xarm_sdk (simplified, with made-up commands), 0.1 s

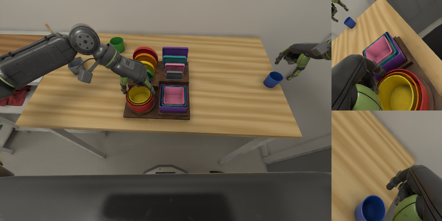R 501 -473 93, 0 1 -100, 99 17 1, 47, tips 15 4 125, 15 89 125, 6 43 74, -10 40 66, -21 39 60. L 404 91 86, 0 -1 -100, 5 100 -1, 61, tips 15 5 124, 15 -99 125, 6 -43 74, -10 -40 65, -22 -39 58. Base. Head -1 61. Camera 88 -2 509, 49 -1 -87, -1 -100 0
right.set_servo_cartesian([500.8, -472.8, 92.5, 179.6, -0.7, 99.8])
right.set_gripper_position(413)
right.move_thumb(15.4, 4.4, 124.7)
right.move_index(15.1, 88.8, 125.3)
right.move_middle(6.4, 43.3, 73.9)
right.move_ring(-9.7, 40.0, 65.9)
right.move_little(-20.9, 39.3, 59.6)
left.set_servo_cartesian([404.0, 91.5, 85.6, -179.2, -0.2, 177.0])
left.set_gripper_position(543)
left.move_thumb(15.1, 5.2, 124.5)
left.move_index(14.8, -98.7, 125.5)
left.move_middle(6.1, -43.4, 74.2)
left.move_ring(-9.9, -40.4, 65.5)
left.move_little(-21.6, -39.4, 57.9)
base.move(0.0, 0.0, 0.0)
head.move(-0.8, 60.8)

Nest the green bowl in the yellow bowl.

right.set_gripper_position(416)
right.move_thumb(15.4, 4.1, 124.7)
right.move_index(15.1, 89.0, 125.3)
right.move_middle(6.4, 43.1, 73.8)
right.move_ring(-9.8, 40.1, 66.1)
right.move_little(-20.9, 39.2, 59.2)
left.set_servo_cartesian([415.3, 95.7, 106.8, -179.0, 0.1, 180.3])
left.set_gripper_position(497)
left.move_thumb(15.1, 0.7, 125.0)
left.move_index(14.8, -94.7, 126.0)
left.move_middle(6.1, -43.4, 74.1)
left.move_ring(-10.0, -40.3, 65.7)
left.move_little(-21.5, -39.4, 58.8)
base.move(0.1, 0.1, 0.0)
head.move(-0.6, 60.8)
